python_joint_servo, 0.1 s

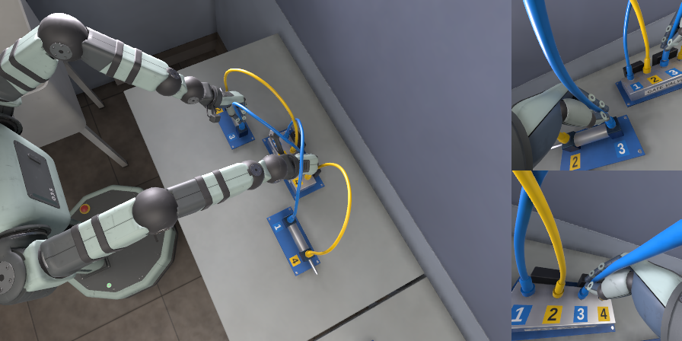R joints 108 1 6 46 4 -18 31, 760 -173 102, 22 37 -90, 89 -45 4, 0, tips 14 34 104, 21 41 105, 6 49 107, -8 34 50. L joints 125 -6 22 82 13 2 30, 646 20 101, 14 -40 -91, -96 -26 -3, 0, tips 13 -31 106, 21 -41 105, 5 -46 108, -8 -35 52. Torso joints 658. Base. Camera 452 -400 1009, 17 26 -95, 91 -42 5
right.servo_j([1.893, 0.020, 0.108, 0.795, 0.068, -0.306, 0.533])
right.gripper.move(0.000)
right.move_thumb(0.014, 0.034, 0.104)
right.move_index(0.021, 0.041, 0.105)
right.move_middle(0.006, 0.049, 0.107)
right.move_ring(-0.008, 0.034, 0.050)
left.servo_j([2.184, -0.101, 0.377, 1.426, 0.224, 0.029, 0.518])
left.gripper.move(0.000)
left.move_thumb(0.013, -0.031, 0.106)
left.move_index(0.021, -0.041, 0.105)
left.move_middle(0.005, -0.046, 0.108)
left.move_ring(-0.008, -0.035, 0.052)
torso.move(0.658)
base.move(0.000, 0.000, 0.000)

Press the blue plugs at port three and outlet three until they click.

right.servo_j([1.830, 0.013, 0.107, 0.727, 0.068, -0.345, 0.533])
right.move_thumb(0.015, 0.051, 0.097)
right.move_index(0.018, 0.034, 0.102)
right.move_middle(0.005, 0.036, 0.101)
right.move_ring(-0.008, 0.035, 0.050)
left.servo_j([2.142, -0.114, 0.371, 1.393, 0.225, 0.012, 0.514])
left.move_thumb(0.014, -0.044, 0.102)
left.move_index(0.019, -0.036, 0.104)
left.move_middle(0.004, -0.037, 0.104)
left.move_ring(-0.008, -0.035, 0.053)
torso.move(0.656)
